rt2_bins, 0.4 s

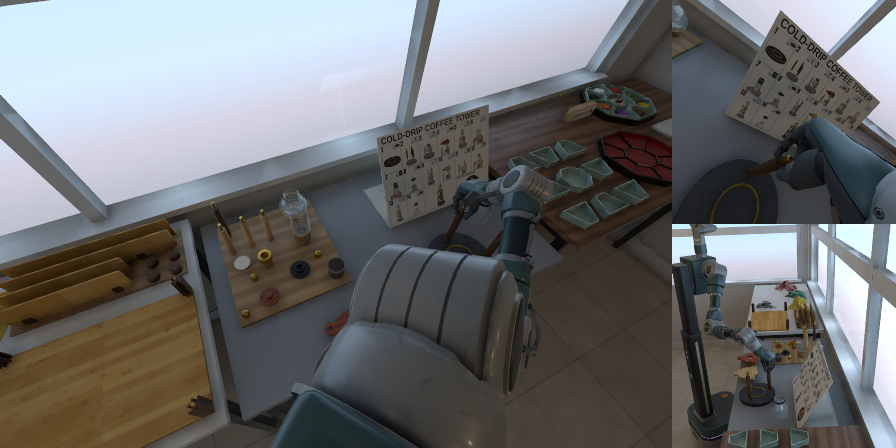R 29 -695 167, -1 1 -100, 68 -73 -2, 2, tips 8 34 125, 24 58 126, 7 45 70, -10 41 62, -22 41 55. Base. Head -61 53. Camera 85 -72 804, 29 -53 -80, -88 -48 0

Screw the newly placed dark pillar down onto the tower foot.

0 128 128 128 128 128 128 255 129 129 127 126 128 127 128 128 128 128 128 128 128 128 128 128 128 128 128 128
